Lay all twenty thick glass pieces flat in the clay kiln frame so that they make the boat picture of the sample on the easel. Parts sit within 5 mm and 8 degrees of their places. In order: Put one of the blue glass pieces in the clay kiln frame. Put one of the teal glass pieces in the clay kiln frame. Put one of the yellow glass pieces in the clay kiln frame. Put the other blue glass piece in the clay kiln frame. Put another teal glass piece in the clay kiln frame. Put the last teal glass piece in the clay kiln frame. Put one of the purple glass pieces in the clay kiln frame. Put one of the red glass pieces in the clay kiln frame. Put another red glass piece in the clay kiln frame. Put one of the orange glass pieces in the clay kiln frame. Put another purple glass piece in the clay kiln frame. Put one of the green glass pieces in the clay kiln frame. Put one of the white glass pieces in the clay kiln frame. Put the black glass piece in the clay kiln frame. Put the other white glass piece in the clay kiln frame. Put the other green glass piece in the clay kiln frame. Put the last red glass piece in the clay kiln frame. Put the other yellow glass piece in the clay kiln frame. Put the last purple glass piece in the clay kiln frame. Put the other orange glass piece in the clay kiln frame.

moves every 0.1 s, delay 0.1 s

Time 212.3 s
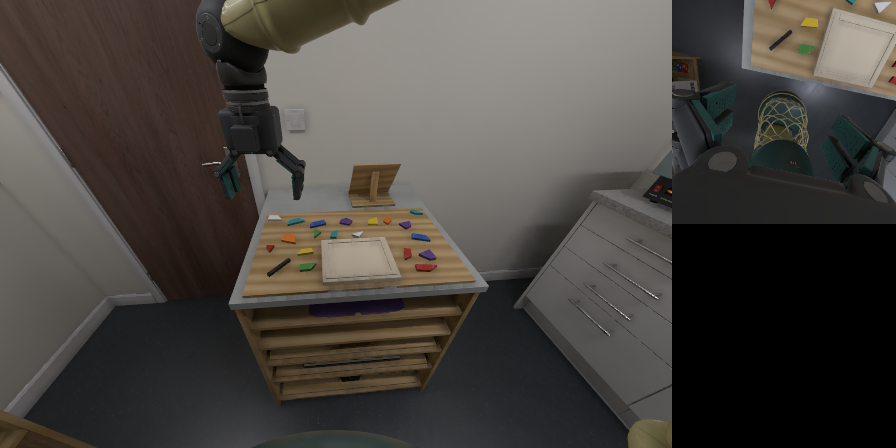C535 R466549347500600500600500499112e572466297

hold
B505500500
B518500500
B533500499
B542500499
B543500500
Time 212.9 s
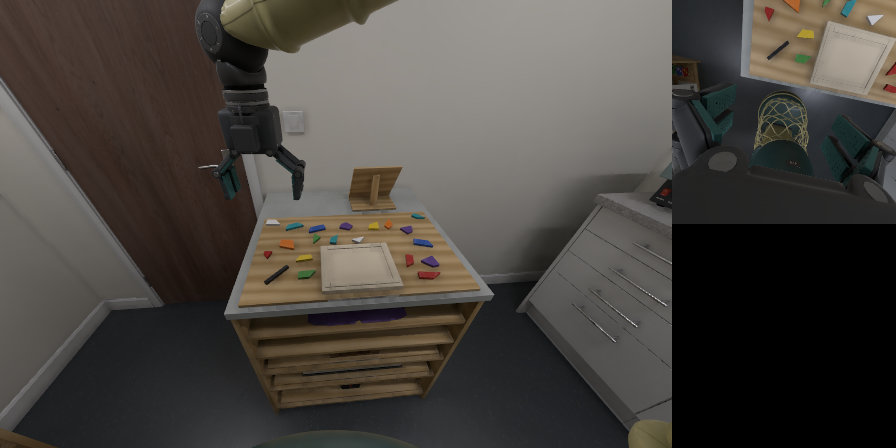C535 R466549347499600500600501499112e572466295

B535500500
B520500499
hold
hold
hold
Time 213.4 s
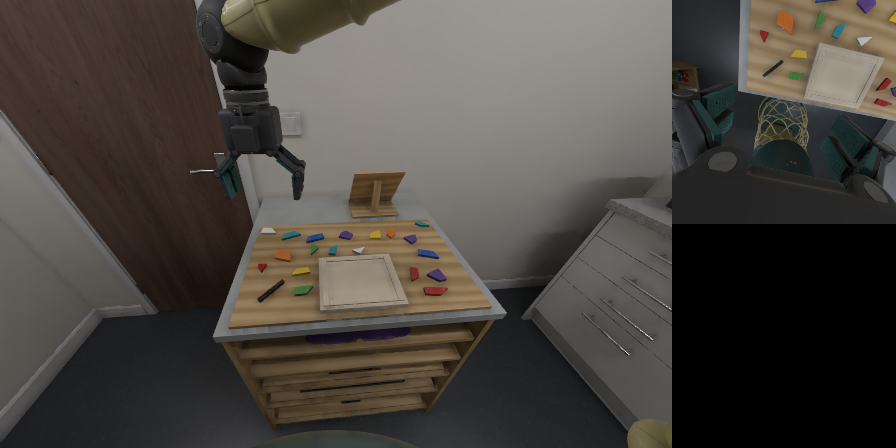C535 R465549347499600500600501499112e572466298

hold
hold
hold
hold
hold
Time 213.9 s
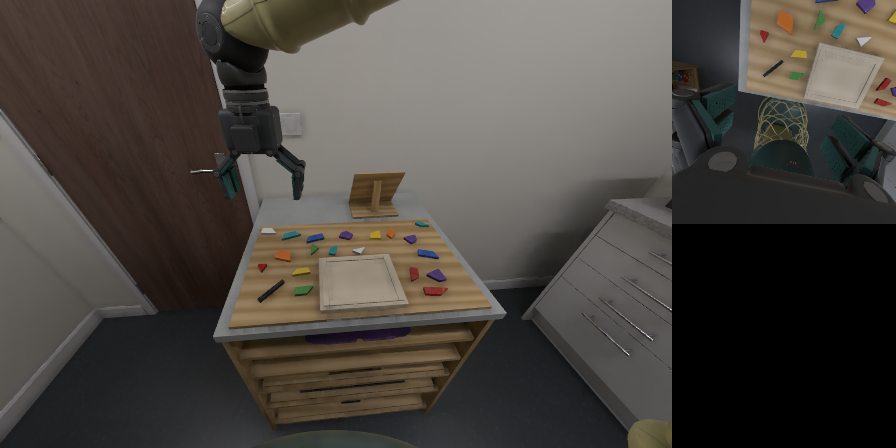C535 R465549347499600500600501499112e572466297

R500500501
R503500505
R507501512500498499500
R514503524500492499500
R520504536500486500500e517517523
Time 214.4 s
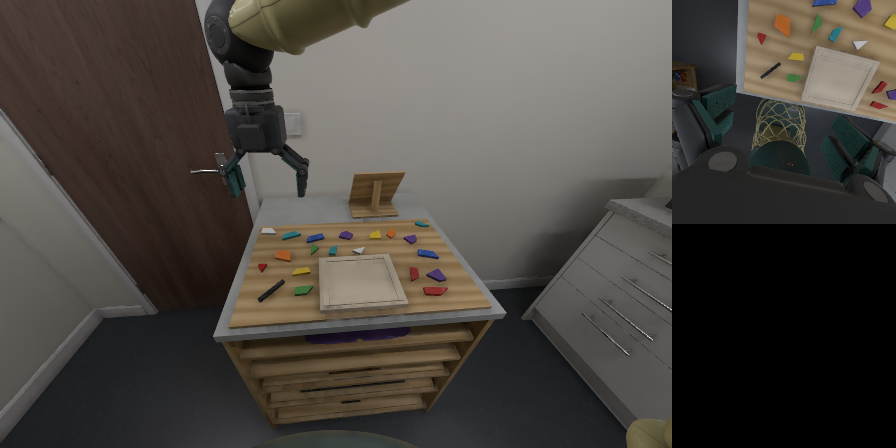C535 R469549353500600500600500505112e574468300

R526505545500478500500e524525531
R529506551500472500500e525530534
R530507552500468500500e524533533
R530506553501465500500e522534532
R530506553501465500500e519533530
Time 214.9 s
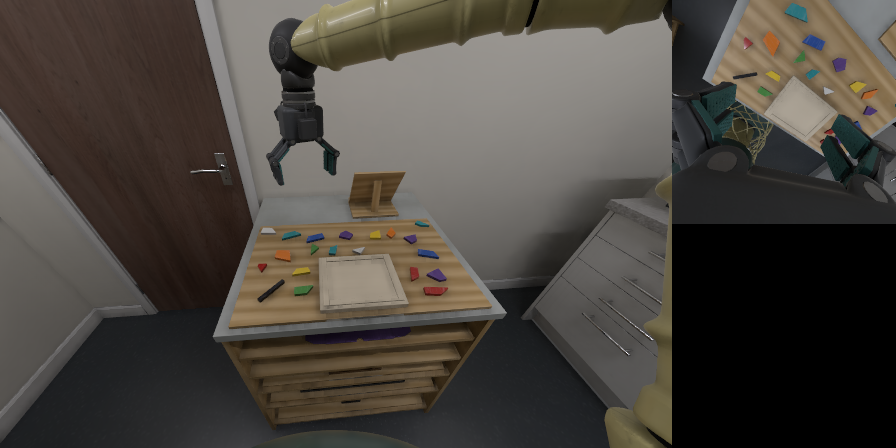C535 R484552380500600500583501555112e587485318

R530506553501465499500e515532528
R530507553501465499500e512532526
R529506553501464500500e509532524
R530506553500464500500e505531523
R530506553501465499500e502529522
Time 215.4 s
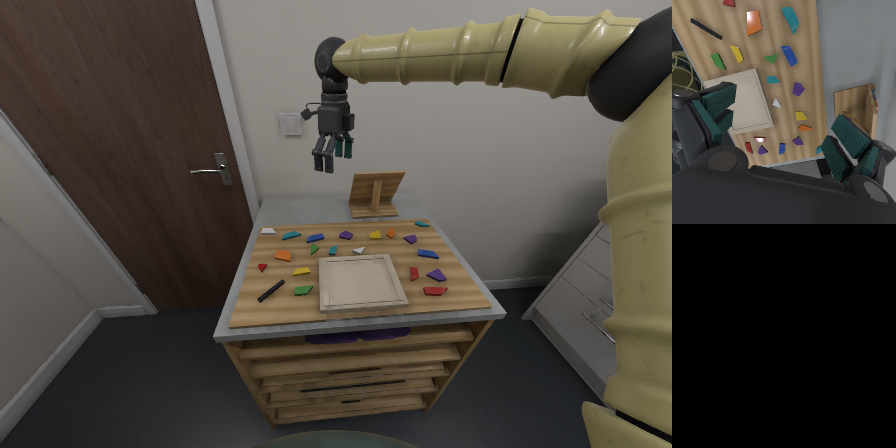C535 R501556409499600499530501595112e593503333

R529506554501465499500e499527519
R529506553501465500500e495527520
R530505553501465500500e491526519
R530506553501465499500e486525519
R529506553501468499500e480524519
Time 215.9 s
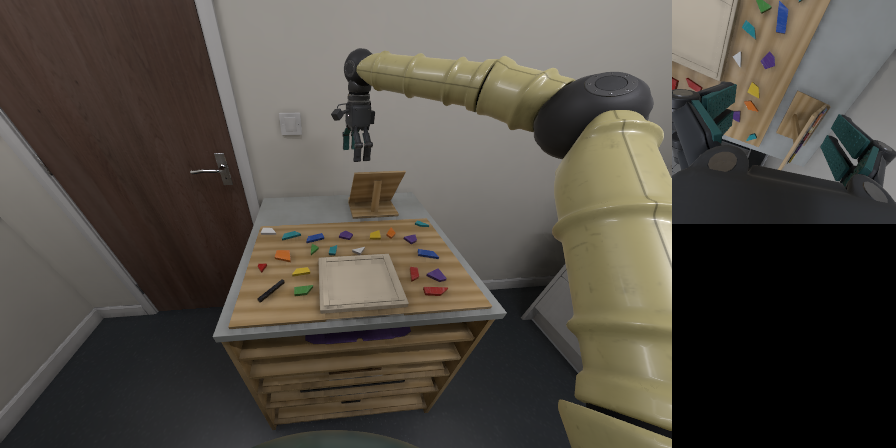C535 R518559439499600499464501593112e589518344

R528506553501474500500e474522519
R525505547502481500500e472518517
R521504540502488499500e470517514
R514501528
R508501517501499499500
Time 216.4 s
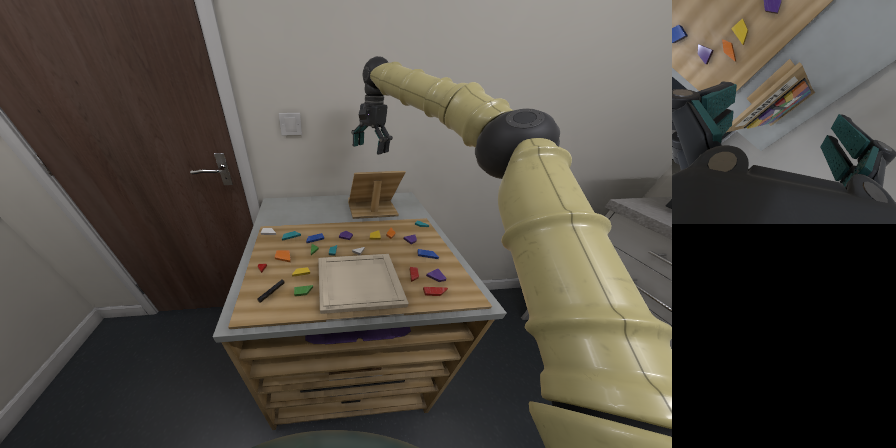C535 R531562462499600499437500577112e574529353

R503499507
hold
hold
hold
hold
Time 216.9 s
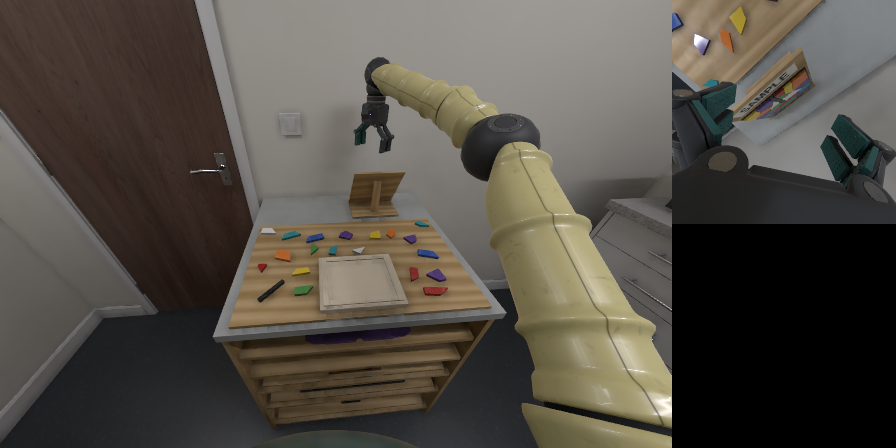C535 R532562464500600500436500577112e571530353

hold
hold
R499499500
hold
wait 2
R496500497
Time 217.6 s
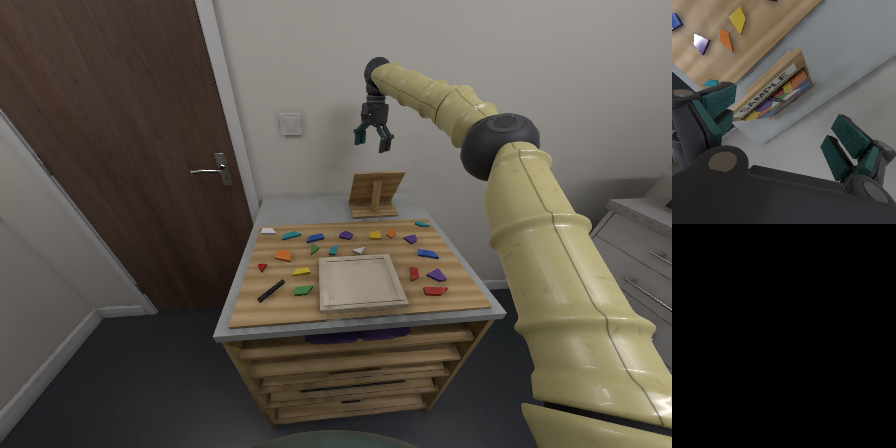C535 R532562464500600500437500577112e571530353

R493500492500503500500
R487500486500511500500
R482500480501521500500
R475500474501531500500e511472486
R471500470500539500489e499456478
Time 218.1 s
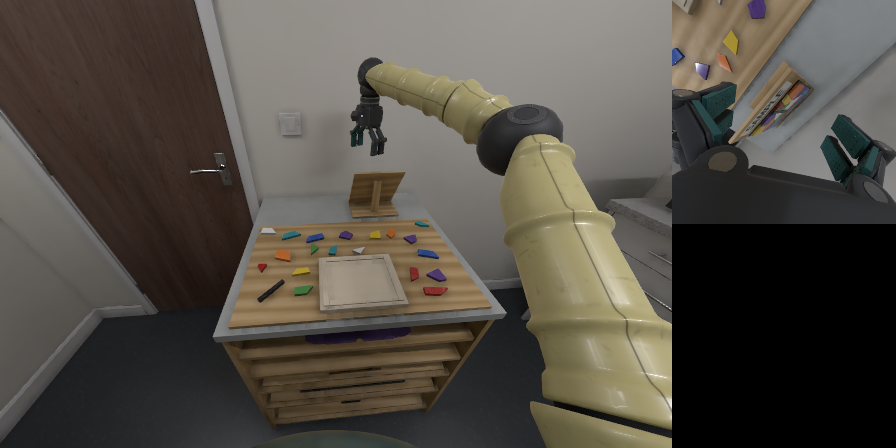C535 R523563455500600501462500593112e577522349

R469500467500545501500e487446473
R468501466500548501477e474442467
R469503466500549501500e459441464
R469504466500551500500e444443460
R469508466500551500488e442453462
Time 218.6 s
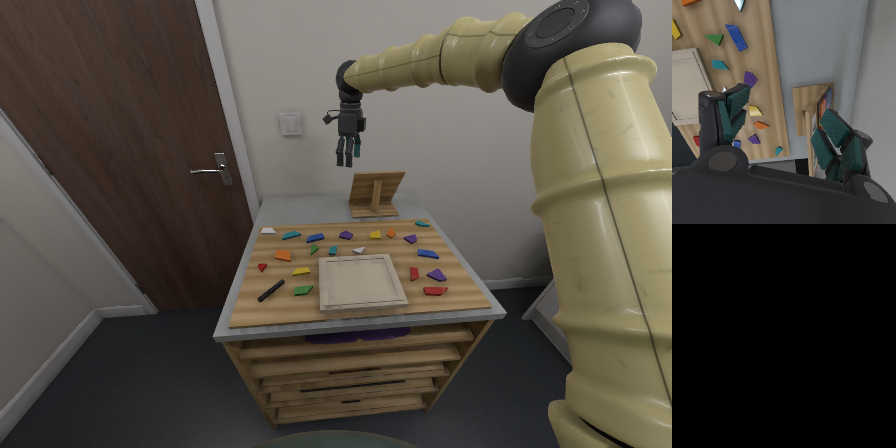C535 R508565439500600500541500591089e566497335

R470513467500551500500e451468468
R473520470500552501487
R474527472500553501500
R475533474500553500487
R477538477500553500500
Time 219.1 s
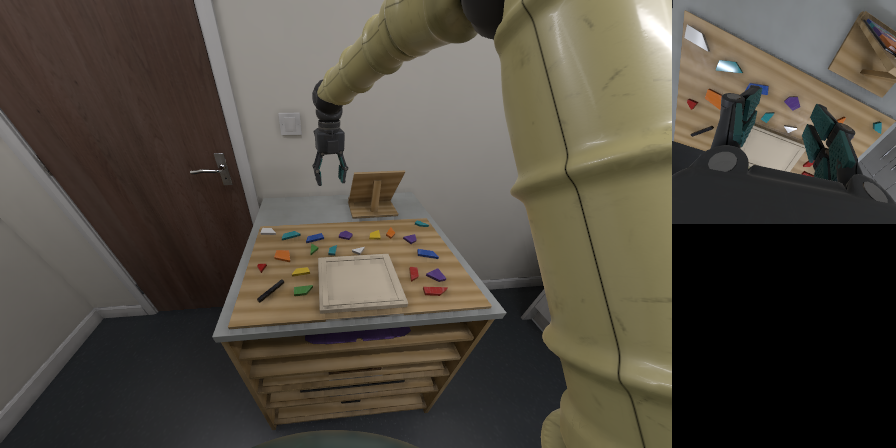C535 R492576422500600500599500514062e539480318

R482539481500551500490e456501488
R487538485500547500500e476505498
R489537487500544500500e491506504
R489539487500542500500e498508509
R488541487500539500500e503510513
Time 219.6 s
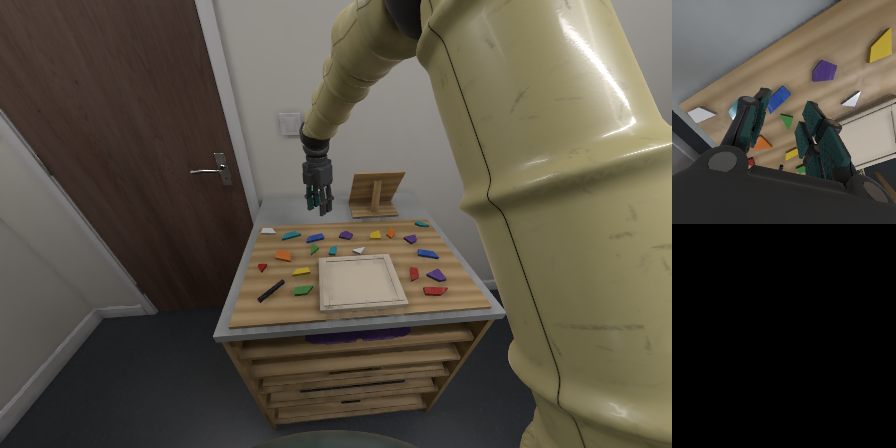C535 R484597413500600500571500430044e522481314

R490538490500530500500e504511514
R494530494500519501497e498509509
R497521497500509501497e498507507
R498512498e503505506
R500506499e505502504
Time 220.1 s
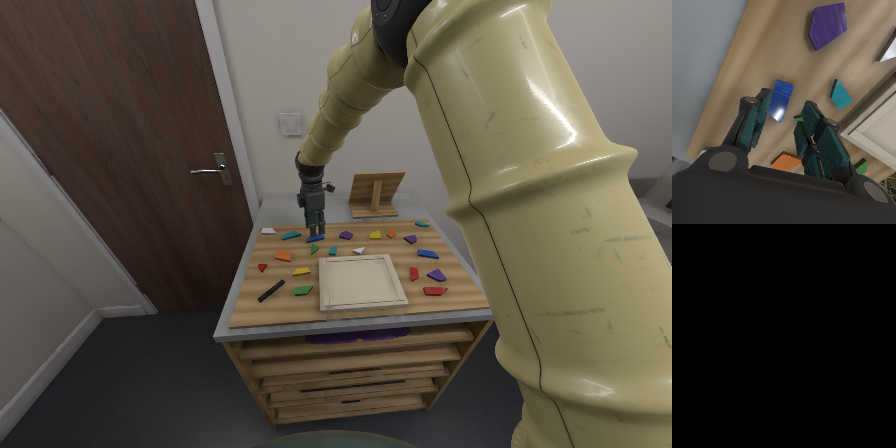C535 R480614409500600500538500407041e522487320

R501502500500500500500e503501501
Re501500500
hold
R500500500
R502503502
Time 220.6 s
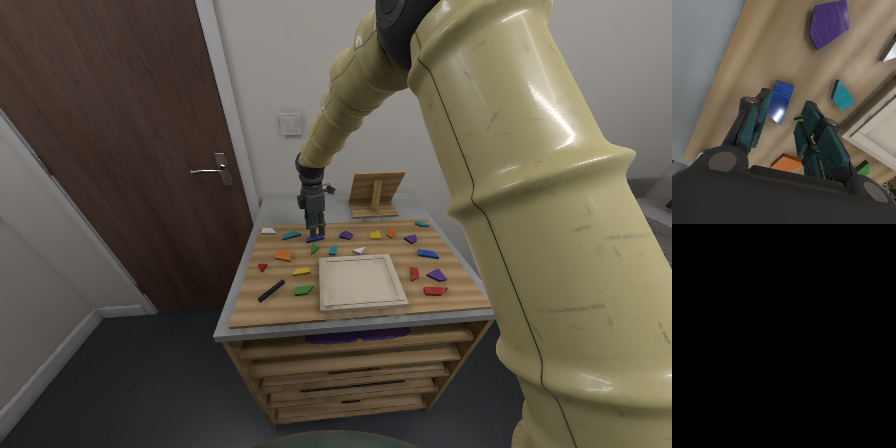C535 R480615409500600500538500407041e522487321

R503505505500501500500
R504509506
R504513505501501500500
R502516503
R500517501
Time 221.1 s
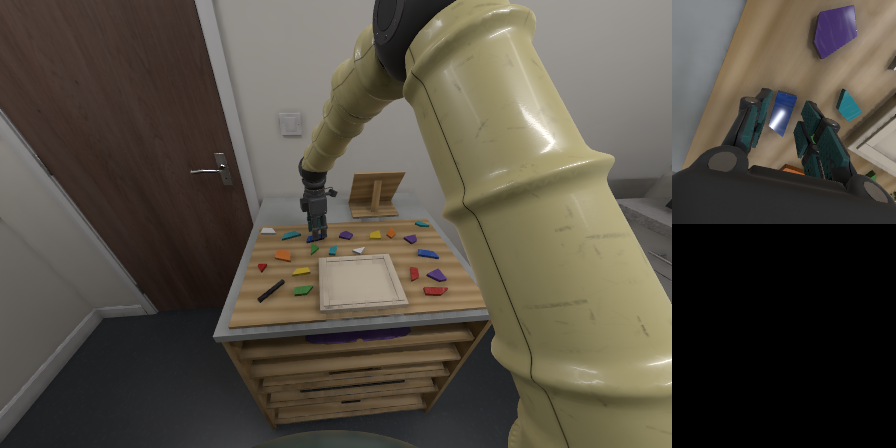C535 R482620411500600500536500407041e522489323

R500512500
R500505500
R500501499500500500500
hold
R500500500500500500497
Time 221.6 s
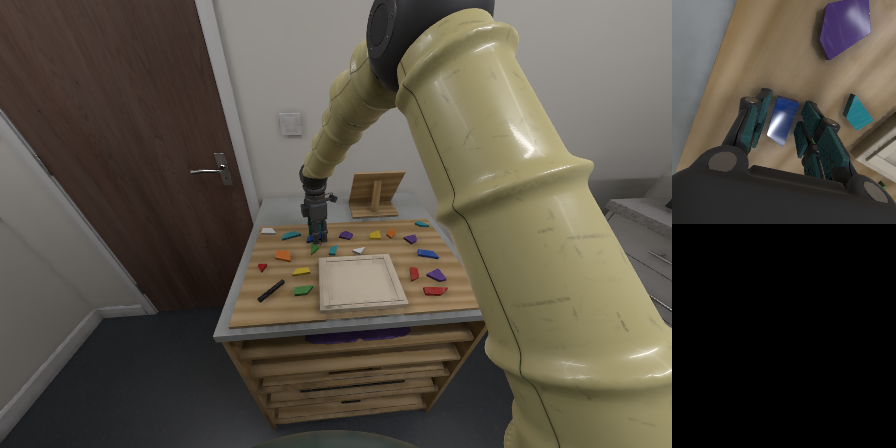C535 R482624411500600500536500407041e521492325

R500500500
R500500500500500500482
hold
hold
hold
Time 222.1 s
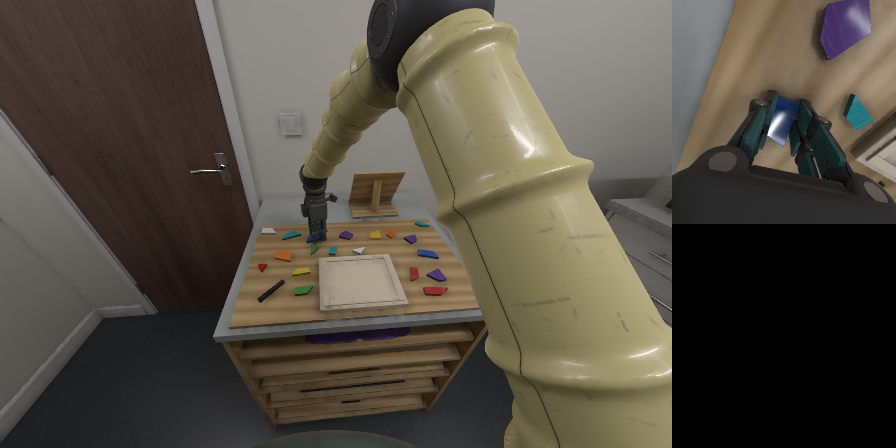C535 R482624411500600500536500407026e521492325

hold
R500500500500500500490
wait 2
R500497500
R500493500
R500485499500497500500
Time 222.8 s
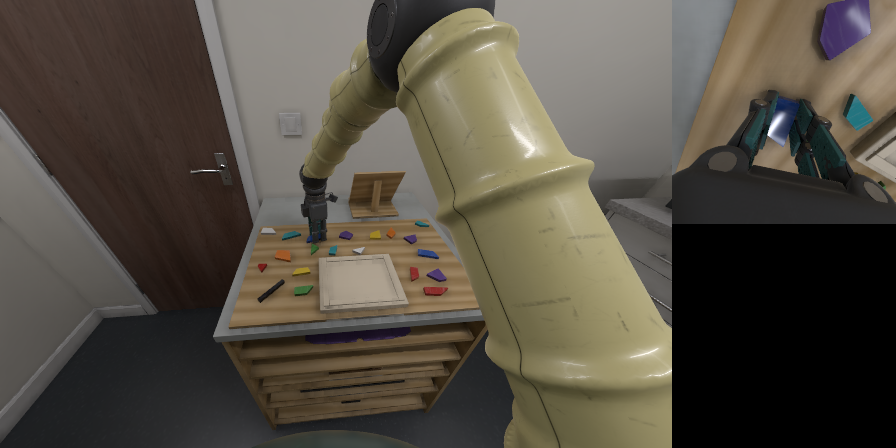C535 R482623411500600500536500407026e521491325

R500478497500492500500
R503474489500480500500e522484492
R506476479499467500500e533481491
R509484468499456500500e541482491
R510494460499449500500e546485493
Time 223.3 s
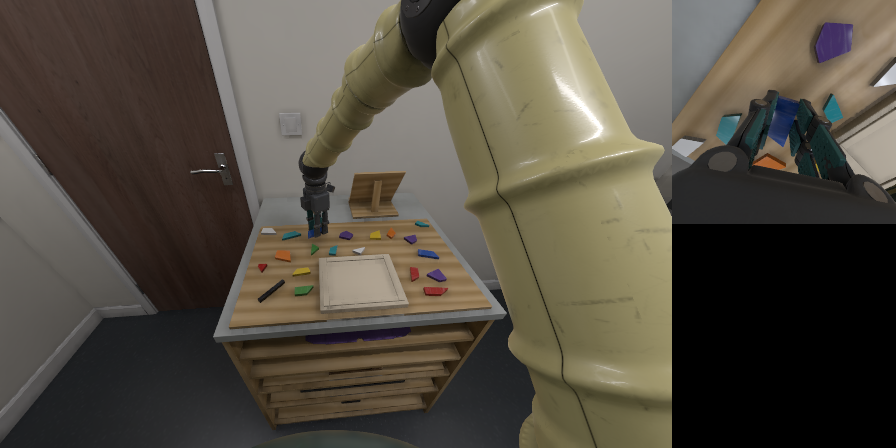C535 R484612405500600500569500428026e535483320

R511499458499446500500e548489494
R511500457499446500500e548492496
R511501456499446500500e549496497
R511500457499446500500e549499498
R511500457499446500500e549503499
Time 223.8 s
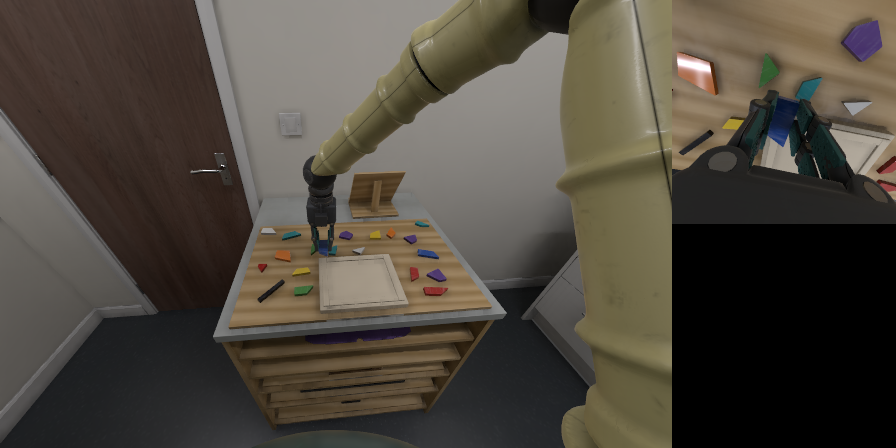C535 R489612384500600501599500512026e556478317

R511500457499446499500e548506500
R511501457499445499500e546509500
R511501457499446500500e545511500
R511501459499450500500e541512501
R510501462499457500500e535512501
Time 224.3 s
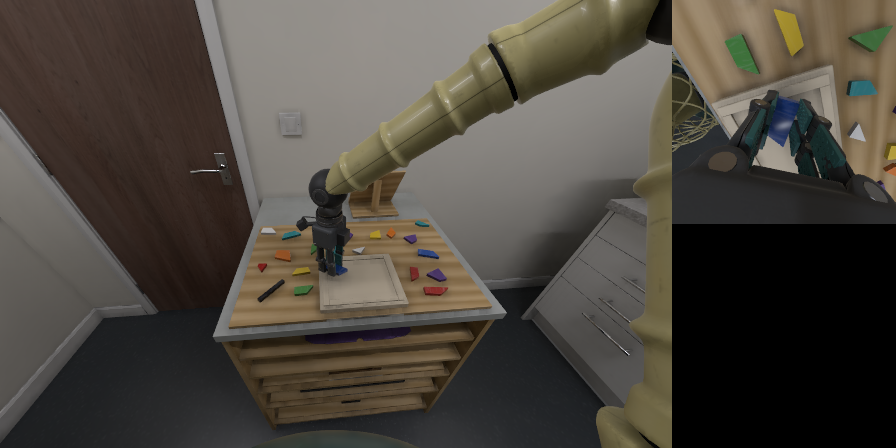C535 R496612358500600501531499595026e585482316

R507504469499470500500e523509501
R506506477499482499500e512505500
R503507487499492499500e504503502
R501507495
hold
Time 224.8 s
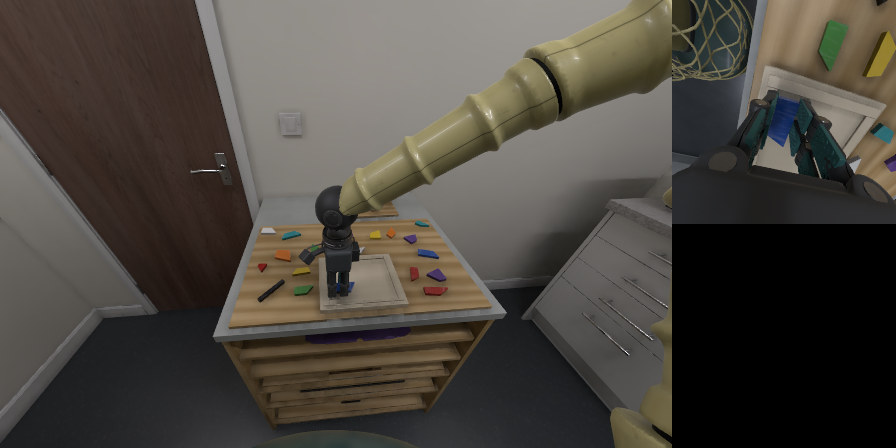C535 R500614345500600500490500600026e592485317

R500501500500500500500
hold
hold
R499501500
R499502500
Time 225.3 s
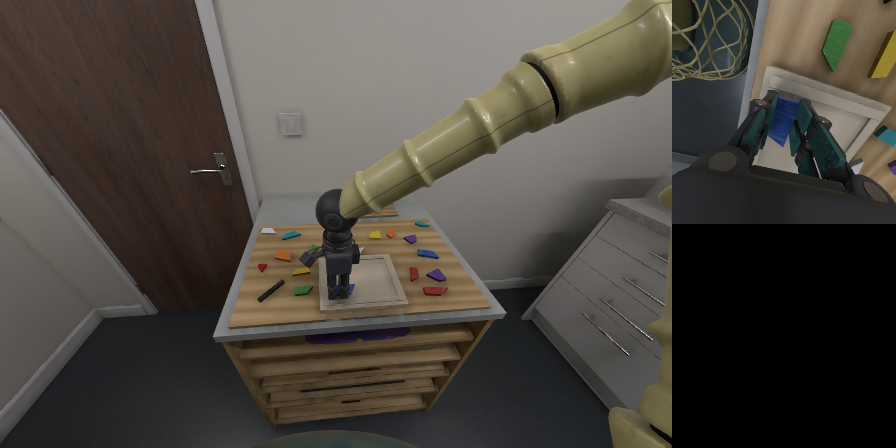C535 R500615345500600500490500600026e592485317

R500504501500501500500
R500505502
R499505501
R499505500
R500505500
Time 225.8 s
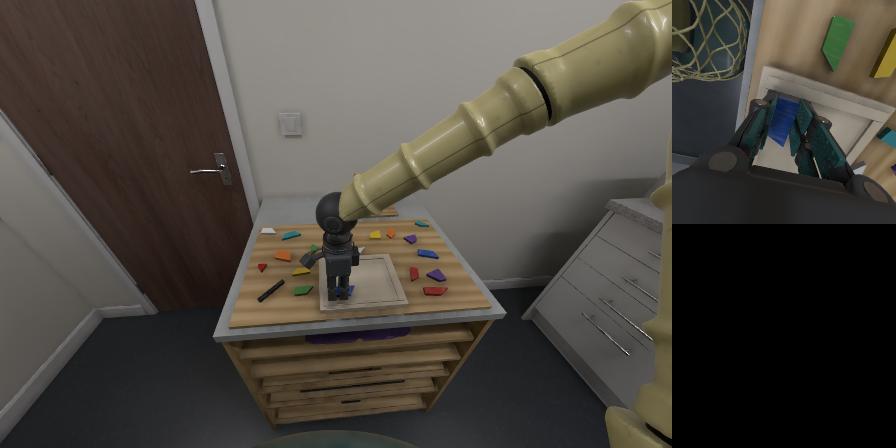C535 R499618345500600500491500600026e590486319

R500503500
R500500500
hold
hold
hold
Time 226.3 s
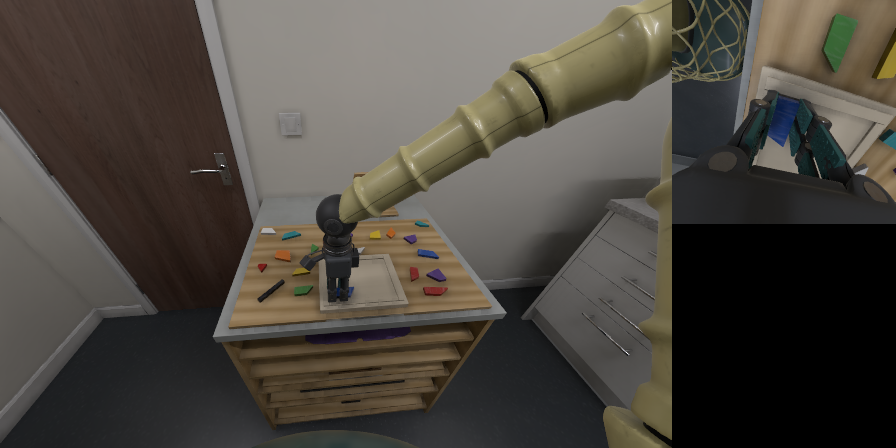C535 R500618346500600500491500600026e590486319

hold
hold
R499500499
R498499498
hold
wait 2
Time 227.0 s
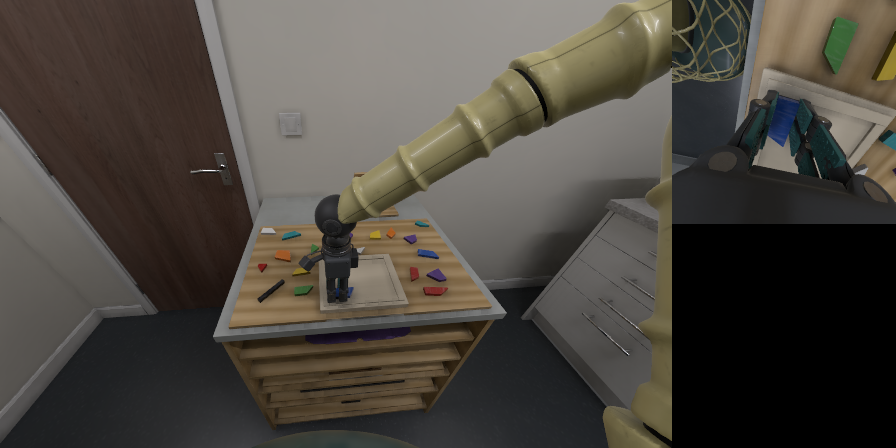C535 R499618345500600500491500600026e589486319

R500500500500500500510
R500500500500500500505
hold
hold
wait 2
R499493500
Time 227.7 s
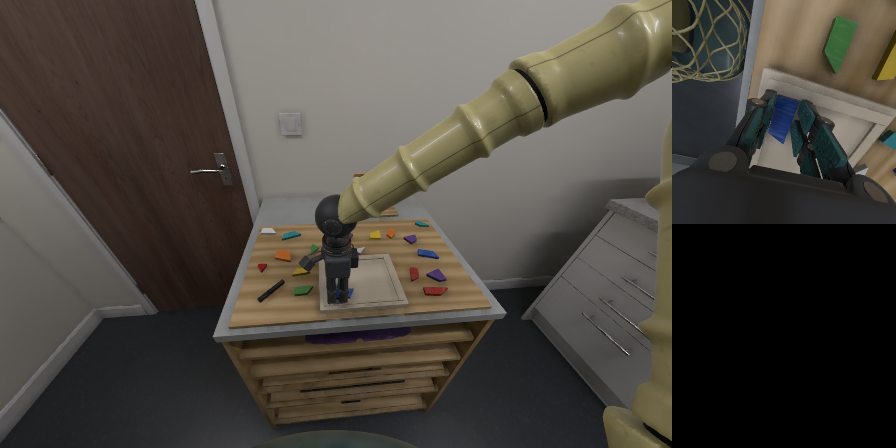C535 R499618345500600500491500600031e589486319

R497486503
R489485517500499500500
R479488533500498500503
R471495547500495500500e481517525
R466500553500493500503e477523531
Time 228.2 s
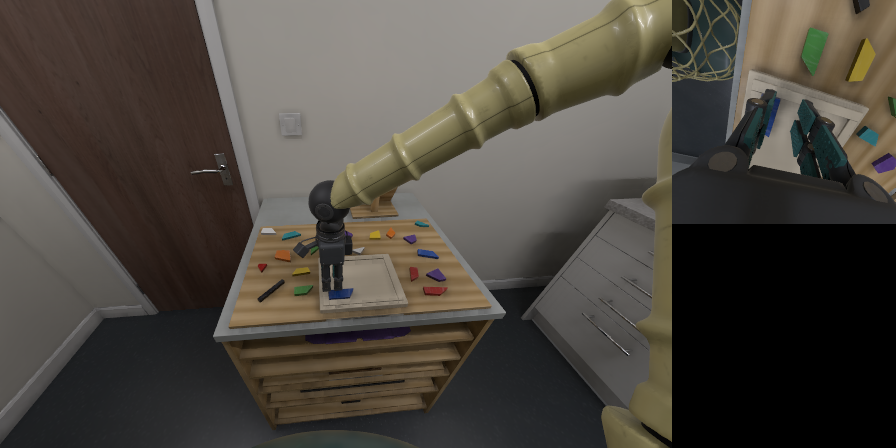C535 R494612353500600500490500599034e587486320

R466502555500492500500e473525531
R465501555501491500503e471525529
R465501555501491500500e470527528
R465502556501491501500e468528527
R466503556501491501500e466529525
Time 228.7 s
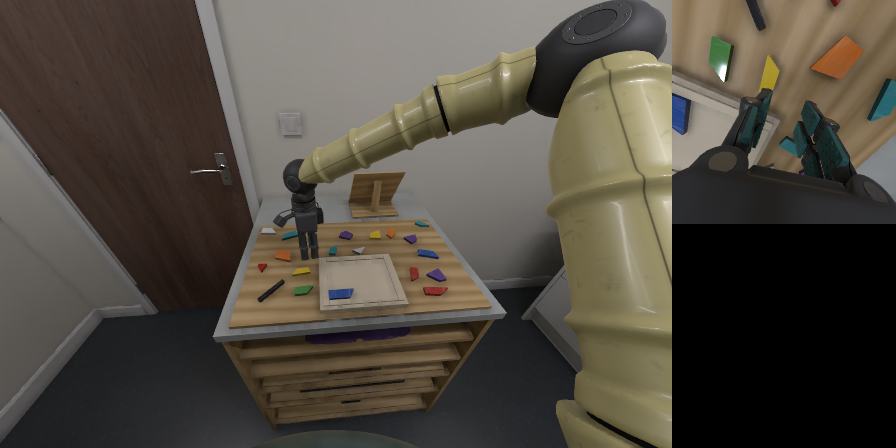C535 R474612385500600499473501596040e569504340

R466502555501492500500e464530523
R468502550501493500500e465530520
R473503543502494500500e469526515
R482505529502496501500
R490506515
